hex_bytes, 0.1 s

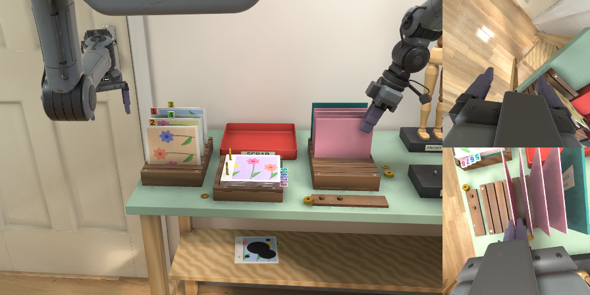R 365 462 1079, -42 91 5, 11 0 99, 5. L -351 452 1235, 0 100 0, 92 0 39, 94. Base. Camera 599, -2 43 90, 100 4 0

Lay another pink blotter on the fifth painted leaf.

8337FE796800800800FFF800800800800800800000800800800
